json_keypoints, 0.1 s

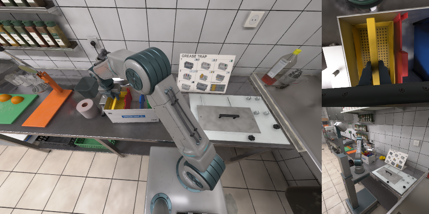R 441 467 164, 12 1 -99, 7 -100 0, 13. Base. Head 3 54. Camera -4 154 706, 58 3 -81, 5 -100 0
{"arm": {"points": [427.1, 466.1, 282.8, 440.1, 483.7, 163.6, 442.4, 450.7, 163.6]}, "base": [0.0, 0.0, 0.000], "head": [0.051, 0.948]}

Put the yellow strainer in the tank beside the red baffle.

{"arm": {"points": [427.3, 466.5, 276.2, 440.7, 477.5, 157.0, 442.1, 457.6, 157.0]}, "base": [-0.1, 0.0, 0.000]}
